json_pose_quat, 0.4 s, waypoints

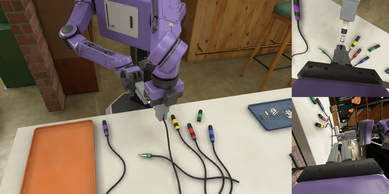R 480 371 74, 51 86 0, 0 0 100, 13. L 525 449 79, 1 0 -100, -85 52 0, 4. Camera 898 625 524, -63 -39 -67, -54 84 1
{"right": {"position": [0.480, 0.371, 0.074], "rotation": [0.189, 0.189, 0.681, 0.682], "gripper": 0.013}, "left": {"position": [0.525, 0.449, 0.079], "rotation": [0.003, -0.489, 0.872, 0.000], "gripper": 0.004}}

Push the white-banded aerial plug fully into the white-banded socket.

{"right": {"position": [0.479, 0.371, 0.074], "rotation": [0.189, 0.189, 0.680, 0.683], "gripper": 0.000}, "left": {"position": [0.514, 0.431, 0.080], "rotation": [-0.004, -0.485, 0.874, -0.002], "gripper": 0.000}}
